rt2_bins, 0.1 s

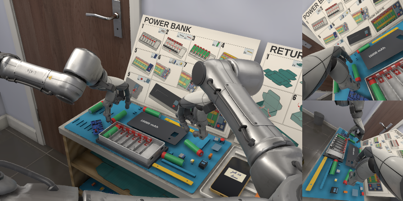R 651 -154 83, 0 0 -100, 21 98 0, 5, tips 17 36 122, 19 66 124, 7 47 80, -11 44 72. L 650 114 37, 1 0 -100, -100 -10 -1, 48, tips 11 -7 134, 17 -95 135, 6 -47 80, -11 -44 72. Base. Camera 65 -489 604, 66 53 -53, 63 -78 0

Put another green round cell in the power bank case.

0 128 128 128 128 128 128 244 128 128 128 128 128 128 128 128 128 128 128 128 128 128 126 128 128 128 137 128 128 128 128 128 128 128 128 128 128 128 128 128 128 128
